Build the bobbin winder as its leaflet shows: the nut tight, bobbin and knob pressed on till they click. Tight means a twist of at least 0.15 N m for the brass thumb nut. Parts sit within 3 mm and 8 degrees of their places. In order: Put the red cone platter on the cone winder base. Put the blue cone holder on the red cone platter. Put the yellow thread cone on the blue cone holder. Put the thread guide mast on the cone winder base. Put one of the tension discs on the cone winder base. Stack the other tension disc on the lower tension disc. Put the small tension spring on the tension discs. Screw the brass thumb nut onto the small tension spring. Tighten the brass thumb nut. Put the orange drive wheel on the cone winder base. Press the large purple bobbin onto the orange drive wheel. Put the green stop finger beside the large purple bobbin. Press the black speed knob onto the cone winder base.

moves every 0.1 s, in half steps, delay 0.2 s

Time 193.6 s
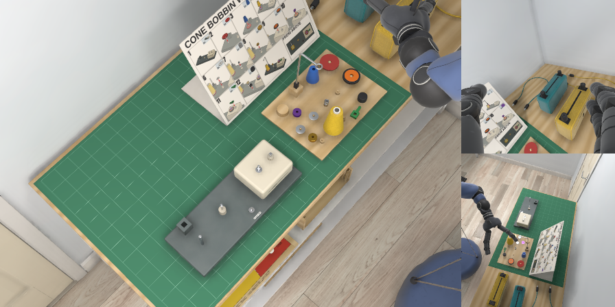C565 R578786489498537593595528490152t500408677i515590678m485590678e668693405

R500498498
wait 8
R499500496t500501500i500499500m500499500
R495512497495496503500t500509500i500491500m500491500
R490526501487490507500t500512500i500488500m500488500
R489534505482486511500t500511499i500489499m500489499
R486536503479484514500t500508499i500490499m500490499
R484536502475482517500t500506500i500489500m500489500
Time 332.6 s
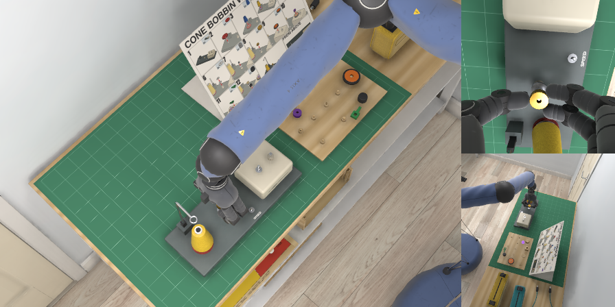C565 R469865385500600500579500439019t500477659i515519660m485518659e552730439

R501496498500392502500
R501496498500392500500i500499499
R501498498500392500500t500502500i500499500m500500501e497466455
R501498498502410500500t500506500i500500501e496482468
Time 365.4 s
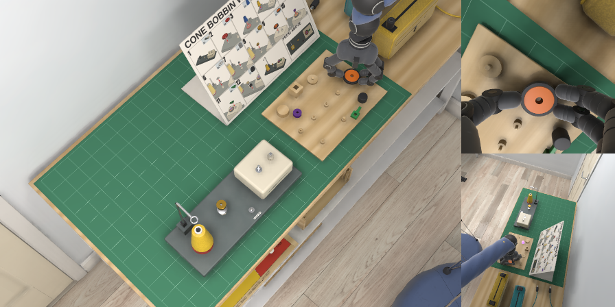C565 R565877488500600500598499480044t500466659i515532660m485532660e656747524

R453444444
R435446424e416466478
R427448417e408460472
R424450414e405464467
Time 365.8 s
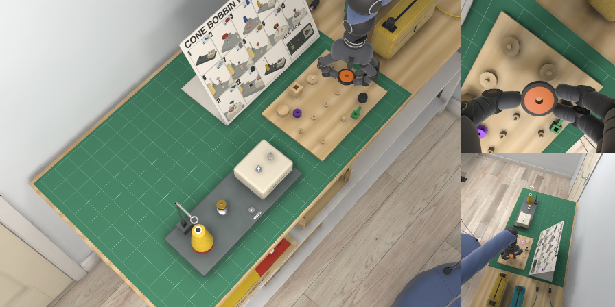C565 R558867480500600500598500480044t500466659i515532660m485532660e651743523

R426452412498500500500e408472464
R425458410e407474460
R423462410498500499500e404478454
R423464410e405480450
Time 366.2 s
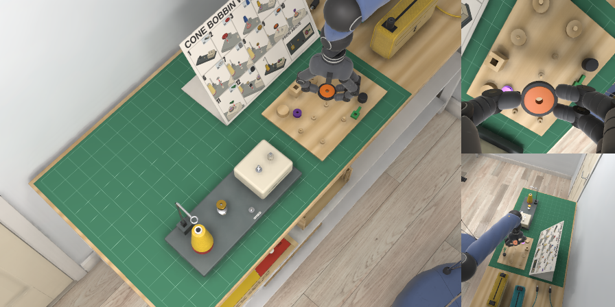C565 R541857462500600500598500480044t500466659i515532660m485532660e630735515

R421464411e408482445
R423466410e414486446
R423468410498500500500e414486439
R423480410e413492435
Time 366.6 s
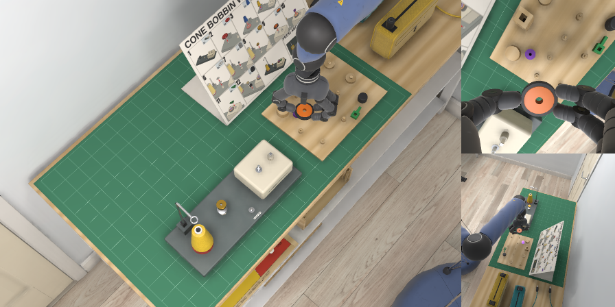C565 R524850443502600499598498480044t500466659i515532660m485532660e609729504

R420490407e412502432
R425506410e416512431
R431516415498502500500e423518433
R442522428
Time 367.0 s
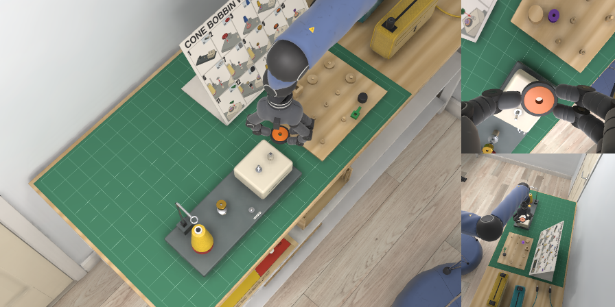C565 R507847423502600498598498480044t500466659i515532660m485532660e590727489

R458524447
R478524469
R493522487t500504499i500495498m500495498
R499512496
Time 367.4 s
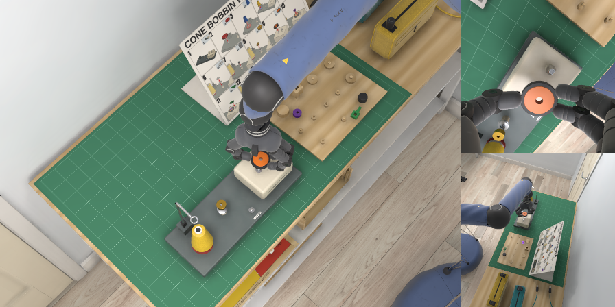C565 R495853410503600497598497479044t500466659i515532660m485532660e575730476

hold
R501498498500500502500
hold
hold
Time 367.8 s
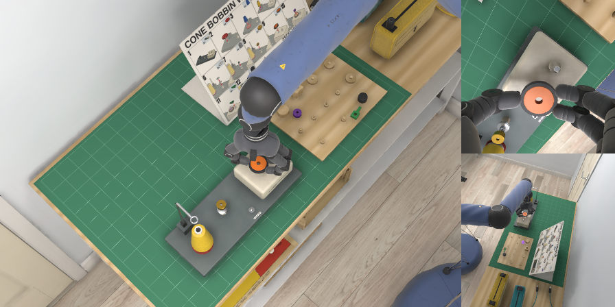C565 R494855409502600497598498479044t500466659i515532660m485532660e573733474

hold
hold
hold
R503496497
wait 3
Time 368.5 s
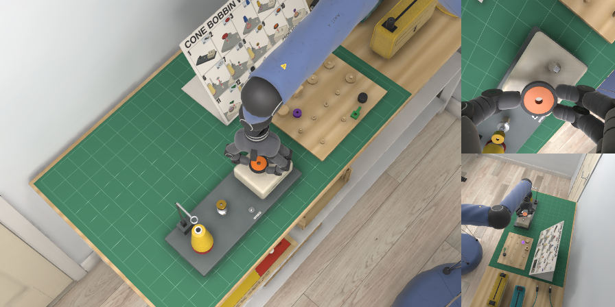C565 R495855409501600497598498479044t500466659i515532660m485532660e574733475

R500500498
R500504498
R499506496
R499504496502500500500
R501502498
R501502498
